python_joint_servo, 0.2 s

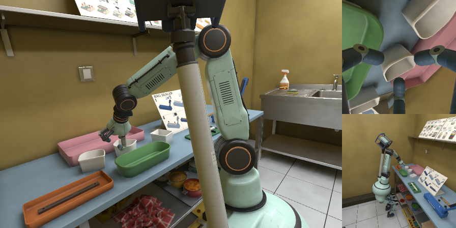R joints -44 -5 120 -50 41 78, 393 227 134, 56 -2 -83, 83 -3 56, 44, tips 0 -30 133, 26 15 132, -25 15 132. Torso joints 146. Base. Camera -308 531 435, 71 -65 -25, -69 -72 -7
arm.servo_j([-0.761, -0.086, 2.095, -0.872, 0.717, 1.361])
arm.gripper.move(0.044)
arm.move_thumb(0.000, -0.030, 0.133)
arm.move_index(0.026, 0.015, 0.132)
arm.move_middle(-0.025, 0.015, 0.132)
torso.move(0.146)
base.move(0.000, 0.000, 0.000)

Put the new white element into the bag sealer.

arm.servo_j([-0.760, -0.087, 2.095, -0.871, 0.717, 1.359])
arm.move_index(0.026, 0.016, 0.133)
arm.move_middle(-0.026, 0.015, 0.132)
base.move(0.000, -0.001, 0.000)
